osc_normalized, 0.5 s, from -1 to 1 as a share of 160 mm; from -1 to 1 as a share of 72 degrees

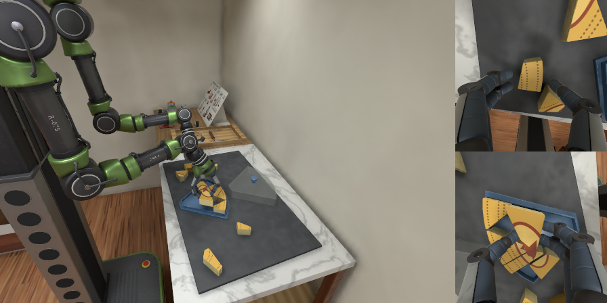R 477 -116 965, -3 -14 -99, -98 22 0, 30, tips 0 -26 145, 12 24 146, -12 18 147. L 466 177 946, 0 0 -100, 17 -99 0, 58, tips 0 38 145, 12 -37 146, -12 -37 146. Base. Camera 323 -819 1585, 28 82 -50, 95 -31 4

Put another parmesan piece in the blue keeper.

[0.000, -0.001, -0.072, 0.000, 0.000, 0.000, 0.75, 0.000, 0.000, 0.000, 0.000, 0.000, 0.000, 0.000, 0.000, 0.000, 0.001, 0.000, -0.069, 0.000, 0.000, 0.000, 0.31, 0.000, -0.041, -0.003, 0.000, 0.027, 0.000, 0.000, 0.034, 0.000, 0.000, 0.000, 0.000]
